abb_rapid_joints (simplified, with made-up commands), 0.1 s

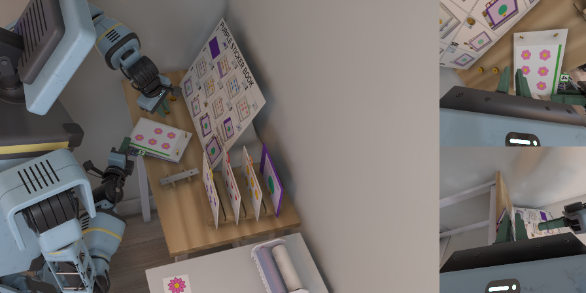R joints 24 13 -53 108 -36 -11 137, 398 100 851, 68 73 1, 4 -5 100, 11. L joints 125 24 -110 104 -105 73 16, 532 96 929, 33 6 -94, -86 -38 -33, 13. Torso joints 431. Base. Camera -68 -1040 2154, 40 55 -73, 83 -55 4
T_ROB_R: MoveAbsJ [23.9,12.5,-52.8,108.5,-35.9,-10.9,136.6], v10, fine, tool0;
T_ROB_R: g_MoveTo 10.9;
T_ROB_L: MoveAbsJ [124.5,24.4,-109.9,104.0,-104.7,72.9,16.1], v10, fine, tool0;
T_ROB_L: g_MoveTo 13.4;
Set_torso [431.1];
Set_base [0.0,0.0,0.0];

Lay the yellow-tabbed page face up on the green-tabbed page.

T_ROB_R: MoveAbsJ [20.0,11.5,-53.4,110.9,-37.7,-11.6,134.5], v200, fine, tool0;
